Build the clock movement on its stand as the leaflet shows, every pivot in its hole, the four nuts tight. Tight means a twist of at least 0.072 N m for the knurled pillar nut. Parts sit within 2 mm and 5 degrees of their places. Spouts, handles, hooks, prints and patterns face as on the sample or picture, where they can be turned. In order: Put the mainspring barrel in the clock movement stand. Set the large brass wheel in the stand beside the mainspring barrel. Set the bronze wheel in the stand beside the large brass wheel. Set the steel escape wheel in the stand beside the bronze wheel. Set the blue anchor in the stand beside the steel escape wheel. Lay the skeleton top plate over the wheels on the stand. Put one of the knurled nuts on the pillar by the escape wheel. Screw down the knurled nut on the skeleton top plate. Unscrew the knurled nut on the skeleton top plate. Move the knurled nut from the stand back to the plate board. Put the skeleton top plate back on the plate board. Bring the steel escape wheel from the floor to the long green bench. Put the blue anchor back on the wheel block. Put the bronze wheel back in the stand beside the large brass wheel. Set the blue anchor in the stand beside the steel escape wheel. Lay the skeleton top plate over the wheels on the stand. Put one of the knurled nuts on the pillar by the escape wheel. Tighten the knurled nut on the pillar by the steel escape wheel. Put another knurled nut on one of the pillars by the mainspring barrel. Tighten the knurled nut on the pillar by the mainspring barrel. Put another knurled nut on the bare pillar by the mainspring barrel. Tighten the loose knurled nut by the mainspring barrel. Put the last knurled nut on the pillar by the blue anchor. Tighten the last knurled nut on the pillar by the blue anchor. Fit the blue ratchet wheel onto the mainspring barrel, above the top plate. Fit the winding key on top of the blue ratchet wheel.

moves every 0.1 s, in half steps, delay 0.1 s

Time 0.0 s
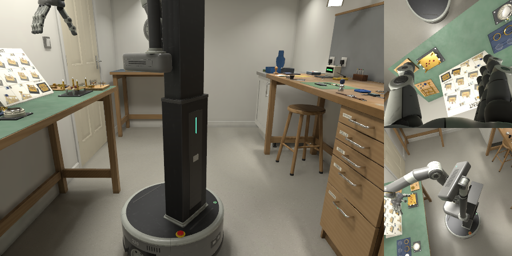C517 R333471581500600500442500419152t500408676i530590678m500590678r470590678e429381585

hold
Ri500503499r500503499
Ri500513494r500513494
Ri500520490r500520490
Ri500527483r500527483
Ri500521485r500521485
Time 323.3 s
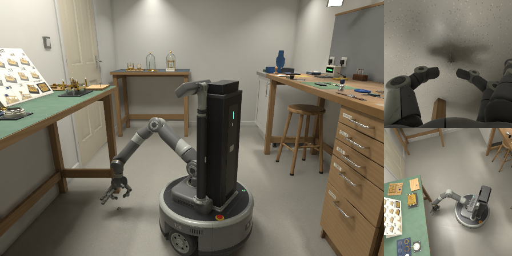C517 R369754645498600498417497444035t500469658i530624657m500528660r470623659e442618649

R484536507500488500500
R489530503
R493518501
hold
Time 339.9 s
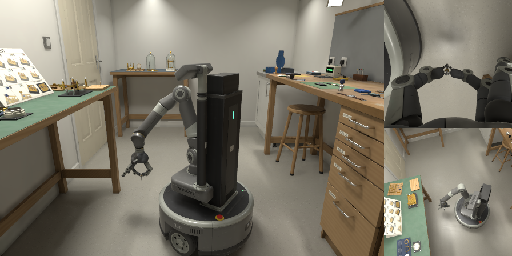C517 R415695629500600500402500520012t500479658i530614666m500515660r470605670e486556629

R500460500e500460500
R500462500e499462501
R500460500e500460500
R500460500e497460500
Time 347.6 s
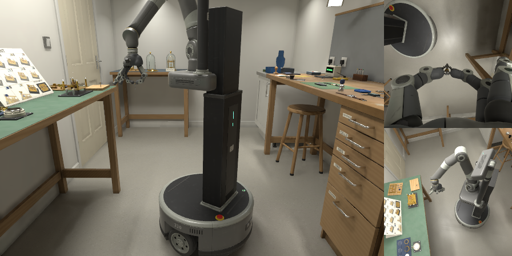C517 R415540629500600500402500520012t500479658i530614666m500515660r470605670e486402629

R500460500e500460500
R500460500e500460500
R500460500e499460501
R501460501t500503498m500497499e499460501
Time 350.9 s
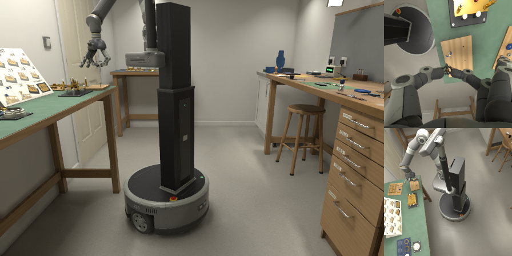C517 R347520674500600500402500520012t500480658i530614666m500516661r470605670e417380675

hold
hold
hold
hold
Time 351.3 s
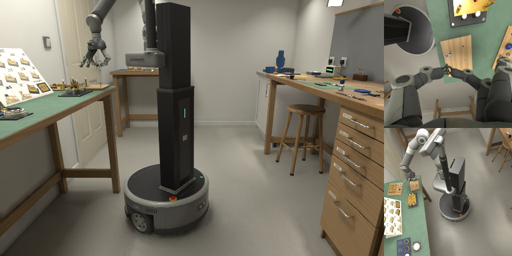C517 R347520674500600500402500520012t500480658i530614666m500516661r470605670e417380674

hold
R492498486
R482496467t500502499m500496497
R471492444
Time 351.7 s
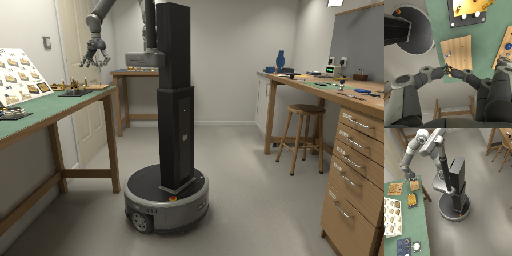C517 R346519671500600500402500520012t500480658i530614666m500516661r470605670e416381674

R460490424
R453490409
R446490399
R446496399
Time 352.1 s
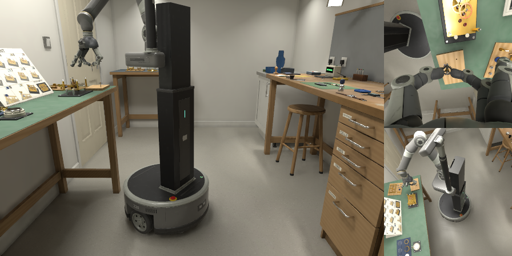C517 R337517654500600500402500520012t500480658i530614666m500515660r470605670e407383671

R451502406
R462510426
R474518447
R488522476
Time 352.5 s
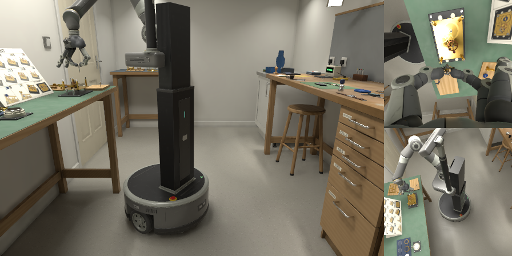C517 R327519635500600501402500520012t500480658i530614666m500515660r470605670e396388667

R496522493
R500512500
hold
R501500501
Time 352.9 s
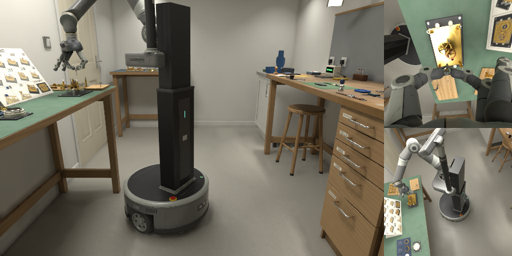C517 R326522633500600500402500520012t500480658i530614666m500515660r470605670e394389667

hold
hold
hold
R500516503499500499500e487510513
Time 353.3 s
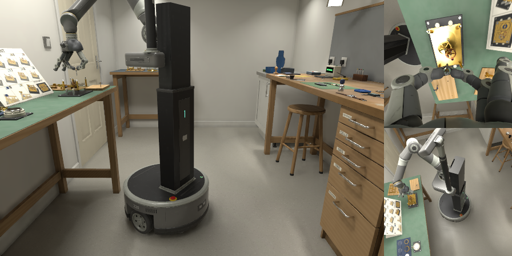C517 R326522633500600500402500520012t500480658i530614666m500515660r470605670e394389667

R498536507
R498548507497500500500
R501548501
R501536499
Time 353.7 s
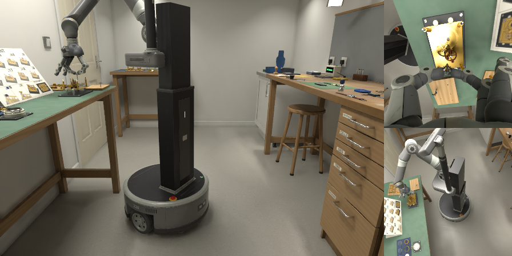C517 R326532634501600499402501520012t500480658i530614666m500515660r470605670e388394670

R500522500
R499518499
R499516496
R497514497
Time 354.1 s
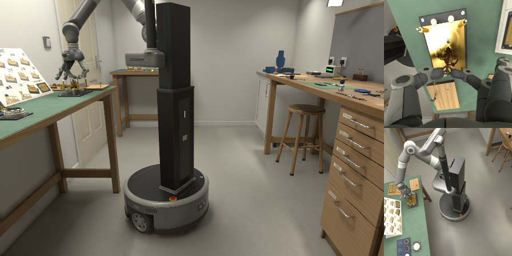C517 R326537634501600499402501520012t500480658i530614666m500515660r470605670e385396669

R500514500
R501512501
R500508500
R500504500
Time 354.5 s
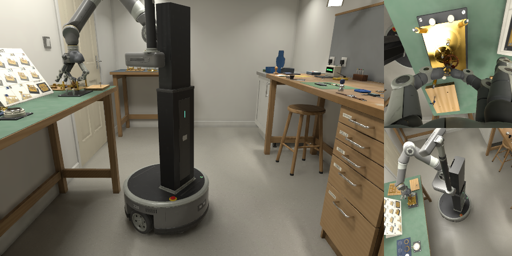C517 R326539634500600499402501520012t500480658i530614666m500515660r470605670e383397669

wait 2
Rt500501499m500498499
Rt500501500m500499500
Rt500498500m500502500
Rt500497500m500503500
Rt500495500m500505500
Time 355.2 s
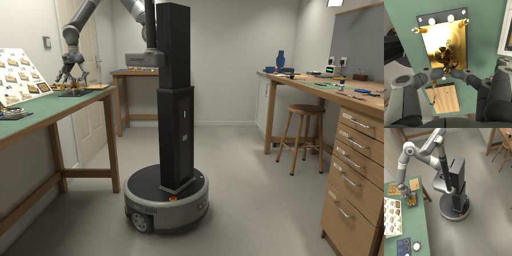C517 R326539634500600499402501520014t500479658i530614666m500516660r470605670e383397669

Rt500497500i500502499m500505500r500503498
Ri500506495r500511493
Ri500507494r500512492
R500492500i500508493r500511493
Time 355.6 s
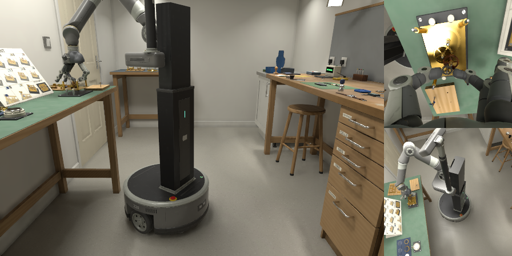C517 R326539634500600499402501520022t500476657i530616664m500521660r470612666e383397669

R500480500i500508493r500508494
R503470506500506500500i500505496r500506495
R508466514500514500500i500505496r500504496
R512470521500530500500
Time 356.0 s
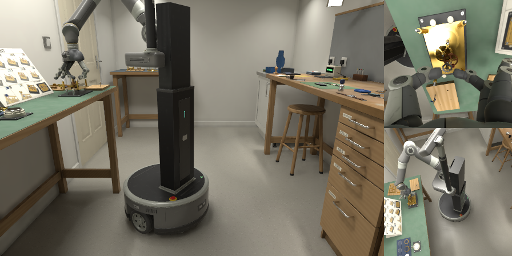C517 R326534635500600499403500523023t500475658i530622660m500522660r470622659e388394669

R517478529500554500500
R519486534500572500500i500502498r500501499
R522492540500578500500
R523496544503576500500e527484493
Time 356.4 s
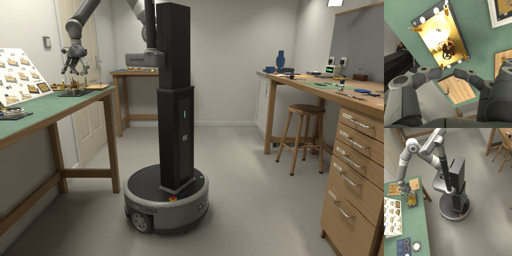C517 R330530641499600499422500563023t500475658i530623659m500522660r470624657e395388667

R527498549503576500500i500503497
R527500551500576500500
R527502551500576500500
R527506551501576499500
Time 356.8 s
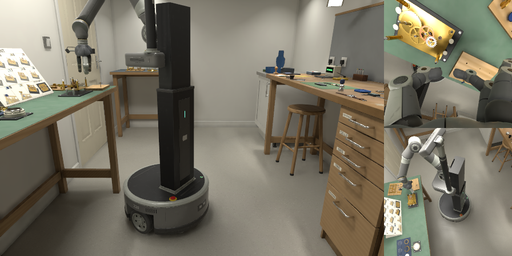C517 R336530652499600500471500596023t500475658i530622659m500522660r470624657e400385665

R529510550501576499500
R527512549501576499500
R523512547503576500500
R523514541503576497500
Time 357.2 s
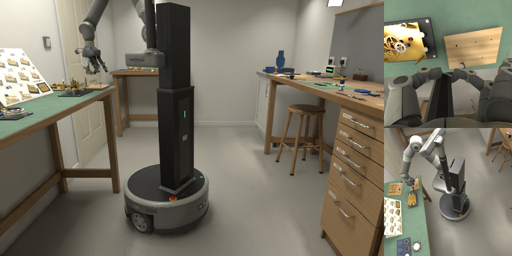C517 R342532663500600501530499595023t500475658i530622659m500522660r470624657e402384664

R521516536501574499500
R516518531501568499500
R514520526501560499500
R508522517501542499500
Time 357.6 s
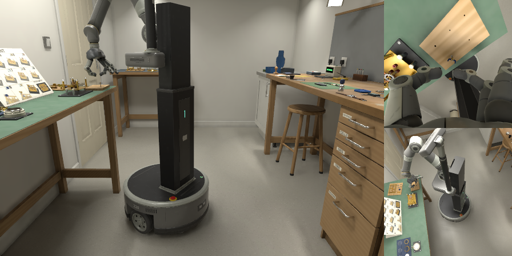C517 R346536671502600501576497566023t500475658i530622659m500522660r470624657e400385664

R504524507501518499500
R501518501
R500508500
hold
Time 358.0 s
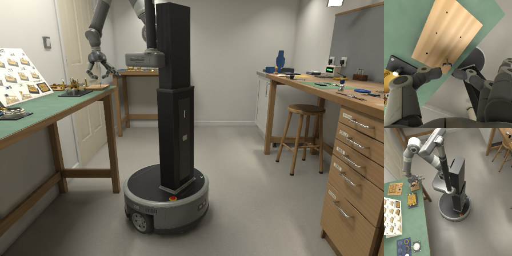C517 R347540672503600502584496555023t500475658i530622659m500522660r470624657e397387664

hold
hold
R501516499500502500500t500498500m500503500e490506510
R504530496499504501500
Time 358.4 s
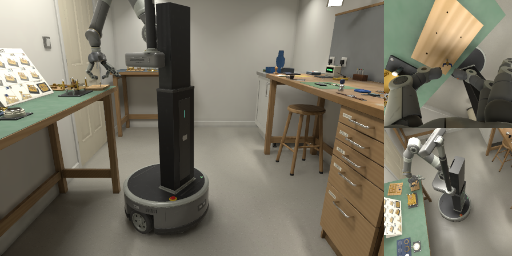C517 R347542672503600502584496554024t500475658i530622659m500522660r470624657e396388665

R503532497499504501500
R501524499
R500512500
hold
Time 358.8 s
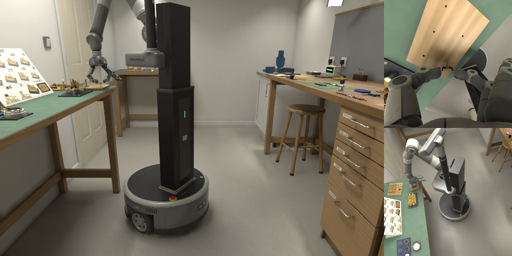C517 R348547672503600501585497553027t500473658i530622659m500524660r470624657e392390666

hold
hold
Rt500505500i500502498m500496500
Rt500506500m500495500
Rm500495500
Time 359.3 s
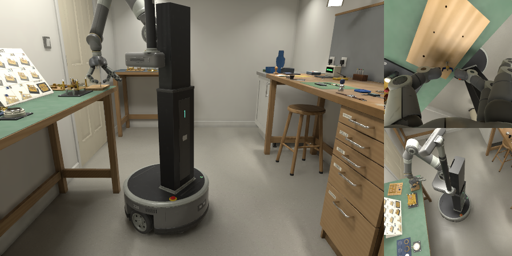C517 R348547672503600501585497553022t500477658i530622660m500522660r470624657e392390666

Rt500504500i500503497m500495500
Rt500498500m500499500
Rt500499499i500501499m500498498r500498502
R500500500t500500499m500497498r500497503
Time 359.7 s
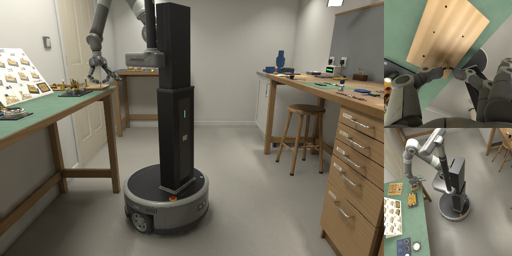C517 R348547672503600501585497553019t500477658i530621661m500520660r470624657e392390666

R500490500i500499500r500496504
R499476499m500498500r500495504
R492462486500496500500i500501499r500494505
R482450470500492500500
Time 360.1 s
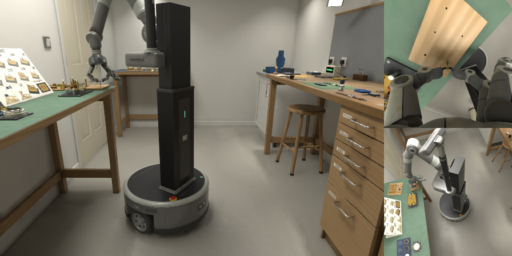C517 R347542671502600501584497554019t500477658i530615665m500519660r470619662e395388664

R467440449500488500500
R454436430500482500500t500502500
R445436417499478501500m500499500r500499501
R454452430499482501500t500505500i500509492m500495500r500508493
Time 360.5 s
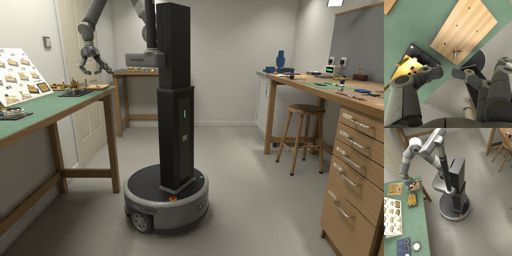C517 R337528656501600501577498564016t500478658i530616664m500518660r470616664e401384658

R478478466
R496496493t500504500m500495500r500507494
Rt500504500m500495500
R500500500500500500500m500495500
